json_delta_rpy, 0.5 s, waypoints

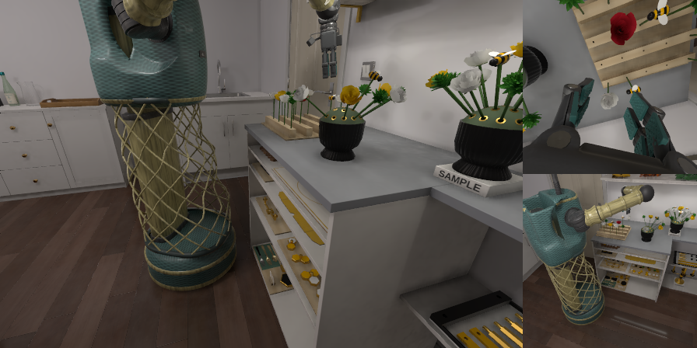R 761 1 1138, 14 6 -99, 8 99 8, 62. Base. Camera 734 -1091 1146, -22 89 -40, 97 23 -1

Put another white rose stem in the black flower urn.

{"arm": {"position": {"x": -54.5, "y": 175.2, "z": -28.8}, "rotation": {"roll": -2.9, "pitch": -2.4, "yaw": 2.6}}}
